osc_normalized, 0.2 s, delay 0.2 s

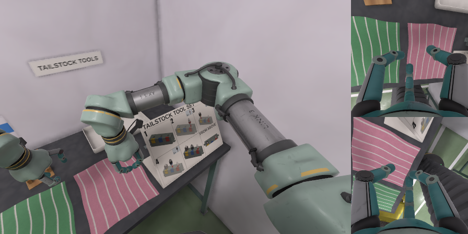R 459 -24 226, 9 -12 -99, -98 -17 -7, 24, tips 0 -43 146, 7 4 147, -8 4 147. L 564 231 183, 33 -8 -94, 71 -63 31, 45, tips 0 49 147, 18 -10 147, -19 -11 147. Base. Camera 108 -32 666, 74 -31 -60, -39 -92 0

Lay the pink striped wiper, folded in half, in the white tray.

[0.083, 0.012, -0.104, -0.001, 0.019, 0.029, 0.67, 0.000, 0.000, 0.000, 0.000, 0.000, 0.000, 0.000, 0.000, 0.000, -0.056, -0.033, -0.063, -0.069, 0.080, 0.206, 0.37, 0.000, 0.000, 0.000, 0.000, 0.000, 0.000, 0.000, 0.000, 0.000, 0.000, 0.000, 0.000]
